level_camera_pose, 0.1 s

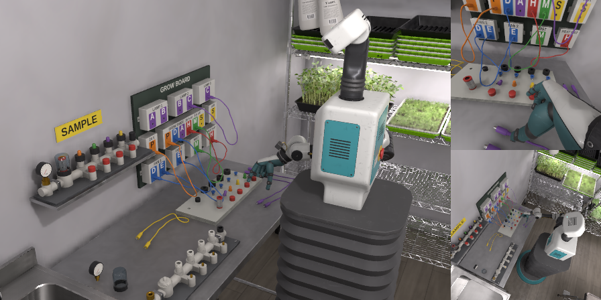R 136 914 1743, -35 86 -37, -73 0 68, 59, tips 15 -4 124, 15 96 126, 6 43 74, -10 40 66, -22 39 59. Base. Camera 975, 0 40 92, 100 0 0
R534729686465586463427500568059t500500500i500500500m500500500r500500500l500500500 B500500500

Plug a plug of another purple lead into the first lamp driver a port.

R529725685469586460422501563045t500512500i500490500l500500499
